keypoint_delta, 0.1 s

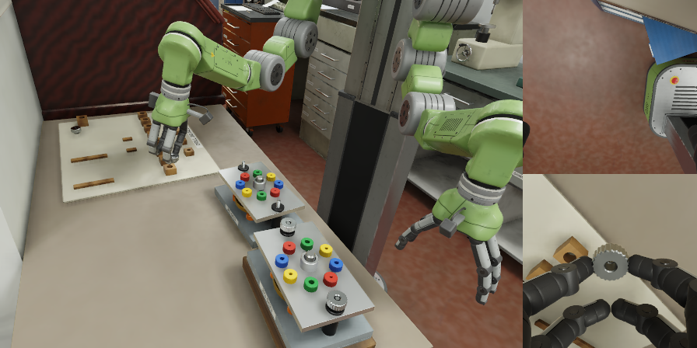R -197 424 744, -21 98 4, -20 0 -98, 22, tips 18 -18 147, 18 20 147, -18 8 143, -18 -8 143. L 351 447 449, 0 100 0, -64 0 77, 126, tips 18 74 147, 18 -74 147, -18 -74 147, -18 74 147. Base. Camera 520, 4 53 84, 100 -7 0

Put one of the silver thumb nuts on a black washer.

R556484495498501487504501517t500509497i500487496m500501500r500500500 L500500500499500500499500500
